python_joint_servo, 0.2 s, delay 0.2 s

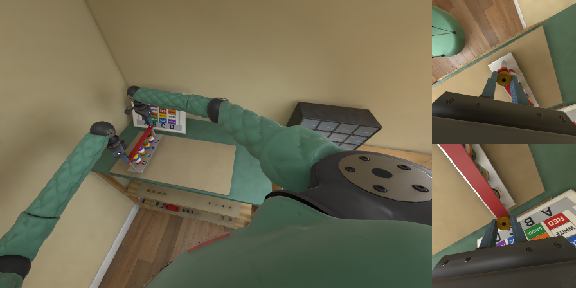R joints 68 12 -73 56 65 -88 -79, 982 -13 974, 0 0 -100, 86 50 0, 29. L joints 41 32 -47 100 51 -105 145, 766 166 962, 0 0 -100, 99 13 0, 28. Torso joints 864. Base. Camera 136 -37 1619, 56 -32 -77, -50 -87 1
right.servo_j([1.190, 0.206, -1.267, 0.980, 1.131, -1.528, -1.375])
right.gripper.move(0.029)
left.servo_j([0.714, 0.555, -0.829, 1.747, 0.882, -1.825, 2.524])
left.gripper.move(0.028)
torso.move(0.864)
base.move(0.000, 0.000, 0.000)

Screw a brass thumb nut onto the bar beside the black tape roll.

right.servo_j([1.179, 0.203, -1.269, 0.971, 1.123, -1.514, -1.379])
right.gripper.move(0.017)
left.servo_j([0.714, 0.555, -0.829, 1.747, 0.881, -1.826, 2.525])
left.gripper.move(0.017)
